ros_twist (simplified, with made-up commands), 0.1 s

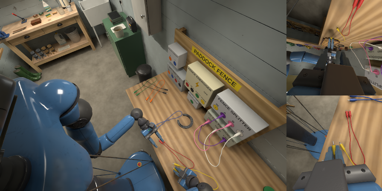R 358 -98 80, -23 58 -78, 91 41 3, 11. L 333 76 187, 20 -79 -58, 97 25 -1, 42. Base. Camera 277 -117 1024, 12 55 -83, 89 -42 -15

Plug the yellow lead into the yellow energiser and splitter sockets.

right_twist: {linear: {x: 0.015, y: 0.010, z: 0.247}, angular: {x: 1.31, y: 0.14, z: -0.60}}
right_gripper: {position: 0.000}
left_twist: {linear: {x: 0.000, y: 0.000, z: 0.000}, angular: {x: 0.00, y: 0.00, z: 0.00}}
left_gripper: {position: 0.042}
cmd_vel: {linear: {x: 0.000, y: 0.000}, angular: {z: 0.00}}
